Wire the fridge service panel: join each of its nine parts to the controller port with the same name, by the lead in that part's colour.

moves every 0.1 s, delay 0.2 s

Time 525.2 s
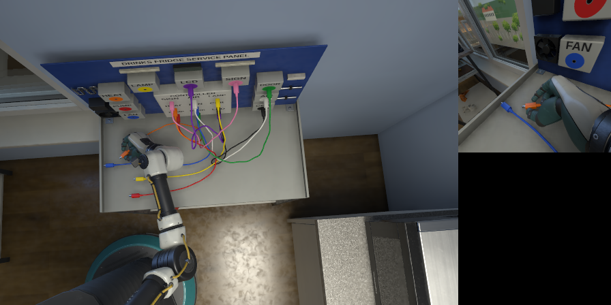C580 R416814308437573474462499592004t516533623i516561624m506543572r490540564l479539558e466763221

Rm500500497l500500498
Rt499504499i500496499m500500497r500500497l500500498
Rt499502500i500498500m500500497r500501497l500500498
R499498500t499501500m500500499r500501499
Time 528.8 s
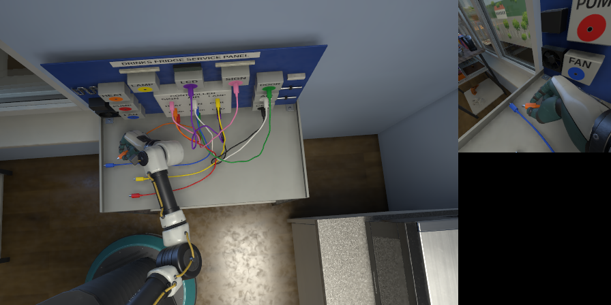C580 R416805306439573469454500589002t515534625i516557626m506543568r491540560l479539555e470760222

Rm500501498l500501499
hold
hold
R496503500500496500500t501511497r500502499l500501499
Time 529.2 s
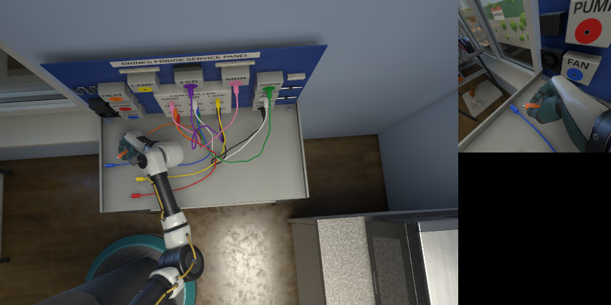C580 R416804306439573470456500590002t515533625i516556626m506544565r490541558l479541553e471760220

R492509502500492500500
R488513504500488500500
R488515504501486499500
R491514502501490499500t501513496i502489496
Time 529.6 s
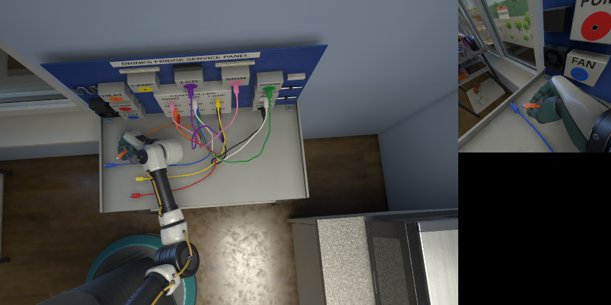C580 R415807306441573466450500586002t516533625i516556626m506544564r490542557l478542552e468761223

R496511499t500515496i502487496m500500499
R499508498t500511497i501490497
R500504498
R500501499500500500500i502489496
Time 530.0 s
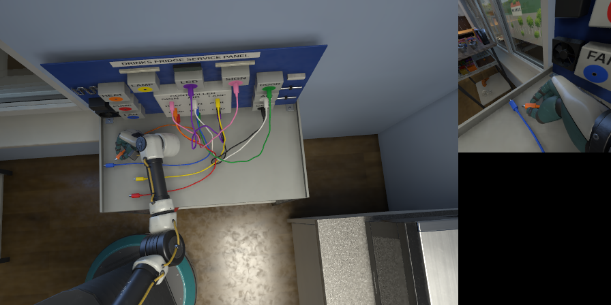C580 R412813307445573460440500580002t516534625i516557626m506545564r490542557l478542552e459760230

Rt500511497
hold
hold
Rt500510497i501491497m500500501r500500501l501499501
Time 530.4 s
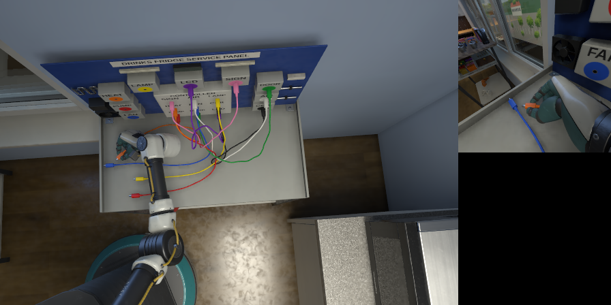C580 R412814307445573460440500580002t516534625i516557626m506545564r490542557l478542552e458760231

Rt499504498i500498498m500500502r500498503l501498502
Rt499498499i499505499m500499507r500498506l501497504
Rt499496499i499507499m500499505r500499504l500499504
Rt499495500i499507500m500499507r500500503l500499504
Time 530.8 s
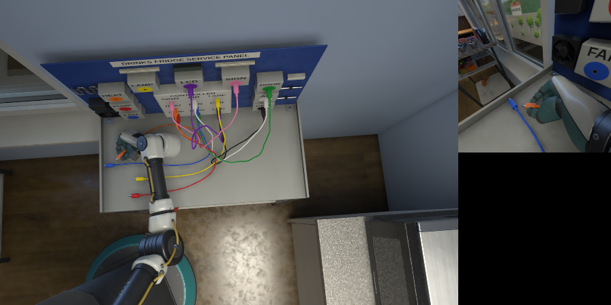C580 R412814307445573459440500580003t516533625i516558626m506544565r490541559l479540553e458760231

Rm500500505r500500502l500500503
Rt499496500i500502500m500499503r500500502
Rm500500502r500500502l501500502
Rr500500502
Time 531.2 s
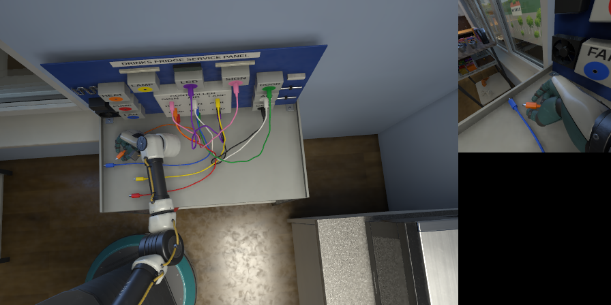C580 R412814307445573459440500580009t515530624i515565625m506543573r490541563l478539558e458760231

Rr500500502l500500501
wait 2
R499498499502495498500t499500501
R499497500504490496500
R498497501504488495500
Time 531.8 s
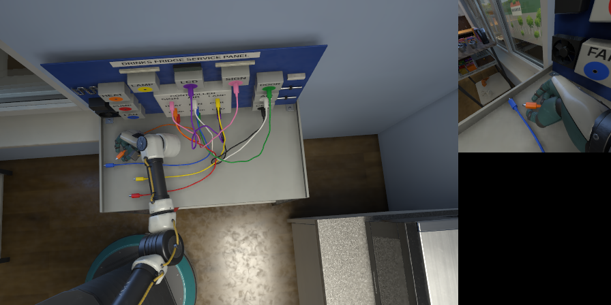C580 R412814307445573459440500580011t515528624i515565625m506543574r490541566l478539560e458760231

R498498500504489496500
R499499500503492497500
R500500499t498501500
R500501499501498499500
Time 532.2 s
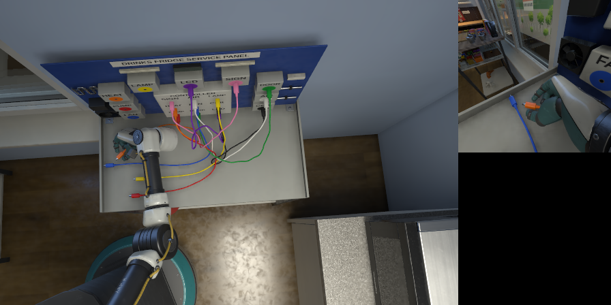C580 R412814308455578456430500571011t516528625i515565625m506543574r490541566l478539560e454758235

R500502498i500499500
Rt496501499
hold
Rt495501499i499499500
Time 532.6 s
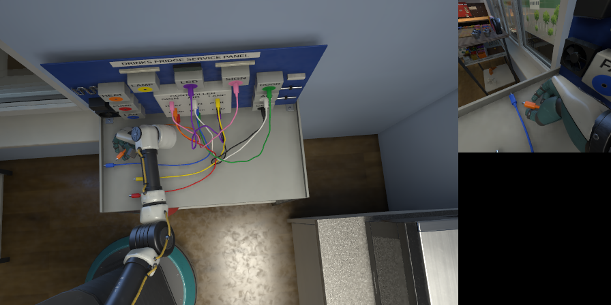C580 R412814308458579456427500568011t517529625i515565625m506543574r490541566l478539560e452757237

hold
Rt495501499
Rt497505500i500495500
R500502499t499504500
hold
Rt499505500i501494500
hold
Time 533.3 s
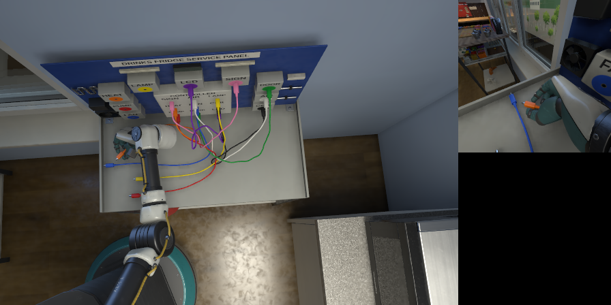C580 R413814308458580456427499568006t516531625i515561626m506543574r490541566l478539560e452757237

Rt498505500i500494500
Rt498503499i500496499
R499502497t499509497i501490497m500500498r500500499l501500499
Rt500515494i503485493m500500497r500500497l501500497
Rt500517494i503483493m500500497
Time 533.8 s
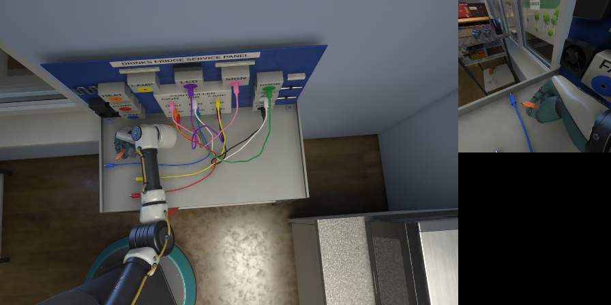C580 R412814308458580456427499568002t517533625i516558626m506543574r490541566l478539560e452757237

Rt500518494i503483493m500500497r500500497
Rm500500497r500500497l501501497
Rm500500497
Rt500517494m500500497r500500497
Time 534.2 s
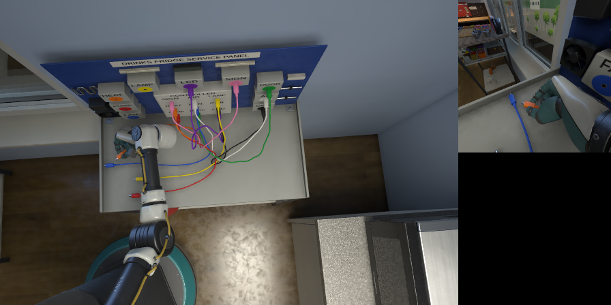C580 R412814308458580456427499568000t517535624i516557625m507543571r490540563l479539557e452757237

R499500497499501500500m500500497r500500497l500500498
R500497497499502500500
R500493496500505500500m500500497r500501497l500500498
R501487495501510500500
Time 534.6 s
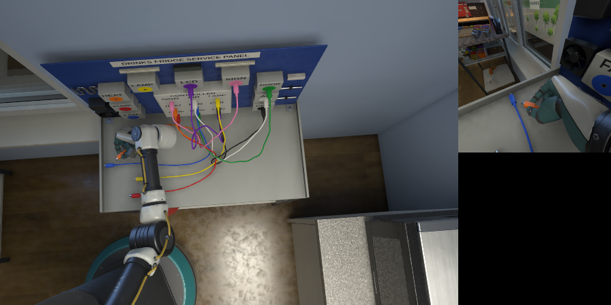C580 R412814308458579456427500568000t517535624i516557625m507544567r490540559l479540554e452757237

R501482493500514500500t500512496i502488496m500500497l500501499
R501479493500517500500t500508498i501492498m500501498r499501499l500501499
R500480495500516500500r499502499
R499485497500512501500i501491497l500501500
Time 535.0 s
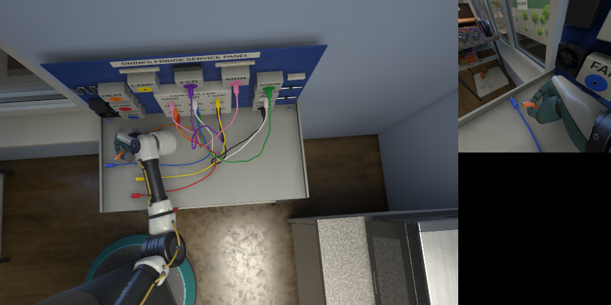C580 R413810307453580462437500578001t516535624i516558626m507544564r491541557l479540552e459761229

R499491498500507501500r500501500
R499496499
hold
hold
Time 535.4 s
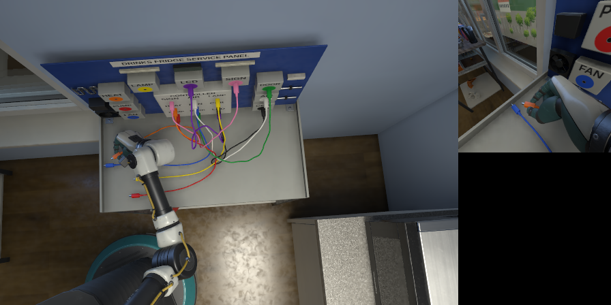C580 R413805306447579470450500586002t516534625i516558626m507545563r490543556l478541552e466762222

hold
R499496499500502499500
R499493499500505498500
R500489499500509497500
R501486500500512497500t501508498i501492498m500500501r500500501
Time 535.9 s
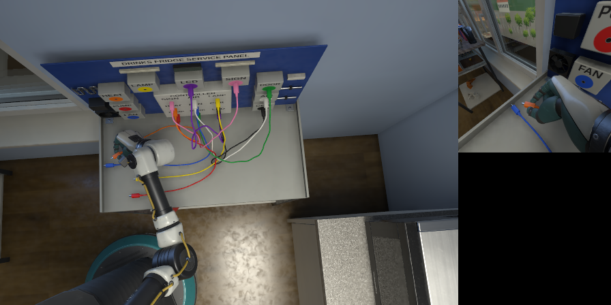C580 R413805306447579470451500587002t516534625i516558626m507545563r490543557l478541552e467762221

R503481501500517496500
R504477501500521495500
R505474500500523495500
R505472499500525496500t502509497i502490496
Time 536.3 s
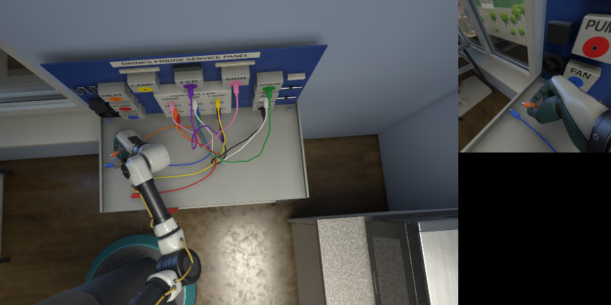C580 R413800307446582479466502594002t516535625i516558626m507545564r490543557l478541552e470763217

R505472498500526497500t502511497i502489496r500500499
R506472498501526497500t502512496i502488495m500500499
R508472498502526497500t501514495i502487495l500500499
R509473498502527497500t501515495i502485495
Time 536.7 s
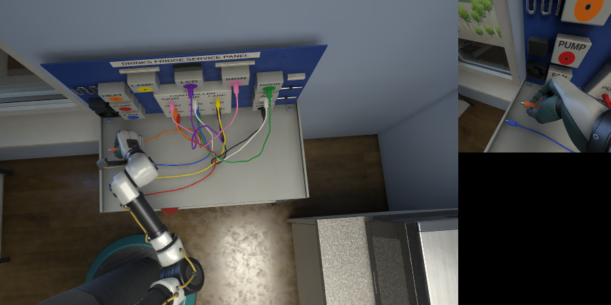C580 R416790307447585497498503600002t517534625i516557626m507545564r490543557l478541552e471765210

R510474499502527498500t501516495r500500499
R510474500502526499500t501515495i503484494
R510474503503526499500
R510474504503526499500
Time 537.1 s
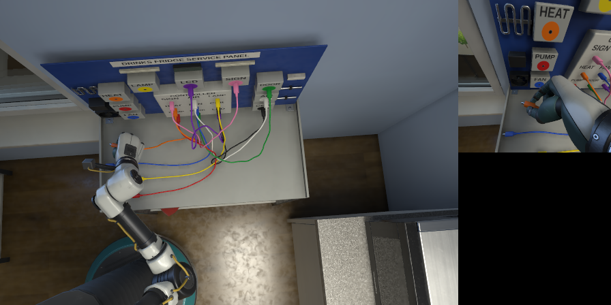C580 R420779308452586517534500594001t517535624i516557626m507545563r490543556l478541551e464770207

R508473506503527500500
R506473507503526500500
R504473508502526500500
R502474509502526500500
